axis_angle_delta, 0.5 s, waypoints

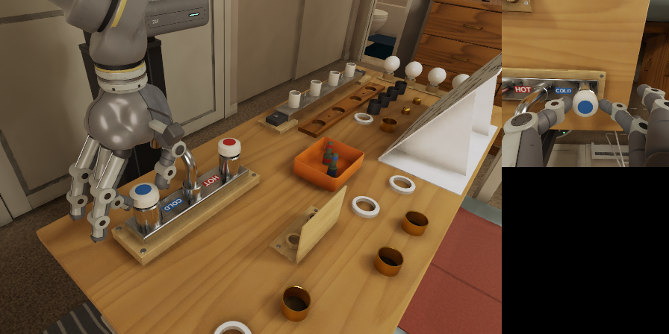R 564 -346 113, 0 0 -100, 2 -100 0, 44, tips 0 -34 175, 30 94 176, 0 33 178, -30 95 176. Base. Camera 956 -540 468, -53 61 -60, 73 68 4

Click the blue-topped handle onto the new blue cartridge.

position: 0.0 0.0 5.0; rotation: 0.29 0.66 0.69 0.7; gripper: 6.1; thumb: 0.0 -1.0 0.1; index: 0.0 2.9 -1.8; middle: 0.0 0.9 0.0; ring: 0.0 2.8 -1.7
base: 0.0 0.0 0.0
